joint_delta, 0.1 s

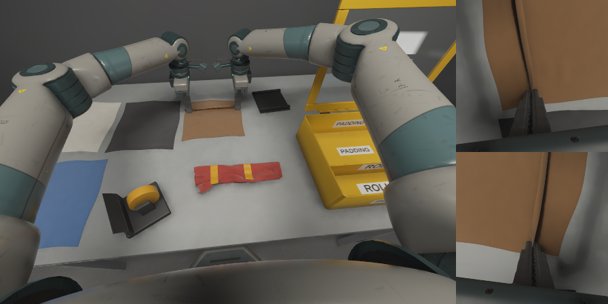R joints 94 17 -108 66 -80 75 -42, 740 -109 864, 1 0 -100, 100 0 1, 3. L joints 85 17 -90 65 -94 86 -42, 742 104 864, 1 0 -100, -100 1 -1, 3. Torso joints 671. Base. Head -6 54. Camera 129 -5 1386, 58 -6 -82, -10 -100 0

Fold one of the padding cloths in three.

R500505498510498499505497 L497502500504502502502499 B500500500
